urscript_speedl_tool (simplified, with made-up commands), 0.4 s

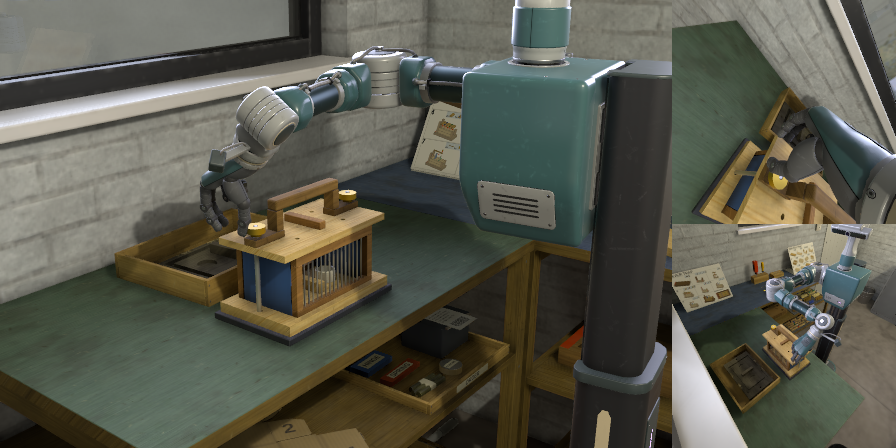R -175 448 1292, 12 98 18, -83 0 56, 36, tips 21 22 124, 23 73 126, 6 73 126, -10 40 66, -21 39 60. Base. Camera 1486, 0 33 94, 100 1 0

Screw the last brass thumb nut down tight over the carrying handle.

speedl(in_tool([-0.054, -0.008, 0.012, 0.00, 0.00, 0.00]), a=5)
rq_move(170)
set_thumb([-0.011, 0.000, -0.001])
set_index([0.000, 0.000, 0.000])
set_middle([0.000, 0.000, 0.000])
set_ring([0.000, 0.000, 0.000])
set_little([0.000, 0.000, 0.000])
set_base([0.001, 0.000, -0.002])
